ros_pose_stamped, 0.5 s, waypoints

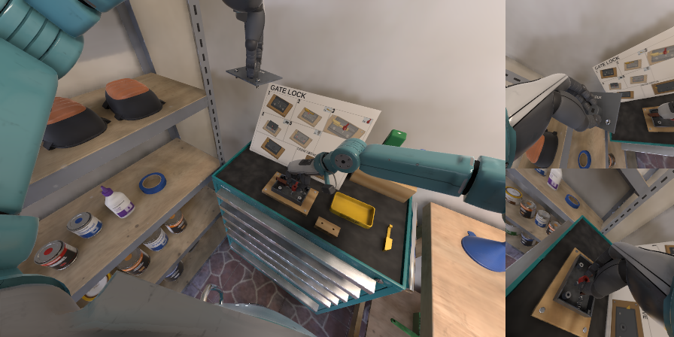R 501 -23 66, 1 0 -100, 42 91 0, 6, tips 15 31 124, 16 59 126, 6 44 66. L 497 125 424, 0 0 -100, -98 -18 0, 18, tips 14 -29 124, 24 -62 125, 6 -61 125. Base. Camera 107 21 543, 66 18 -73, 26 -97 0
right_pose: {position: {x: 0.5007, y: -0.0230, z: 0.0657}, orientation: {x: 0.217, y: 0.976, z: 0.001, w: 0.002}}
right_gripper: {position: 0.0059}
right_thumb: {thumb_x: 0.0154, thumb_y: 0.0309, thumb_z: 0.1245}
right_index: {index_x: 0.0156, index_y: 0.0593, index_z: 0.1256}
right_middle: {middle_x: 0.0062, middle_y: 0.0443, middle_z: 0.0660}
left_pose: {position: {x: 0.4965, y: 0.1255, z: 0.4241}, orientation: {x: -0.768, y: 0.640, z: -0.001, w: 0.001}}
left_gripper: {position: 0.0177}
left_thumb: {thumb_x: 0.0144, thumb_y: -0.0289, thumb_z: 0.1239}
left_index: {index_x: 0.0235, index_y: -0.0621, index_z: 0.1250}
left_middle: {middle_x: 0.0059, middle_y: -0.0611, middle_z: 0.1252}
base: {forward: 0.0000, left: 0.0000, turn_left: 0.000}

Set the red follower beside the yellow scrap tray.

right_pose: {position: {x: 0.4620, y: -0.1040, z: 0.0796}, orientation: {x: 0.337, y: 0.942, z: -0.001, w: 0.001}}
right_gripper: {position: 0.0000}
right_thumb: {thumb_x: 0.0164, thumb_y: 0.0394, thumb_z: 0.1220}
right_index: {index_x: 0.0166, index_y: 0.0518, index_z: 0.1231}
right_middle: {middle_x: 0.0062, middle_y: 0.0443, middle_z: 0.0645}
left_pose: {position: {x: 0.4962, y: 0.1255, z: 0.4249}, orientation: {x: -0.768, y: 0.640, z: -0.002, w: 0.002}}
left_gripper: {position: 0.0030}
left_thumb: {thumb_x: 0.0148, thumb_y: -0.0440, thumb_z: 0.1192}
left_index: {index_x: 0.0224, index_y: -0.0554, index_z: 0.1229}
left_middle: {middle_x: 0.0059, middle_y: -0.0520, middle_z: 0.1211}
base: {forward: -0.0002, left: 0.0000, turn_left: 0.000}
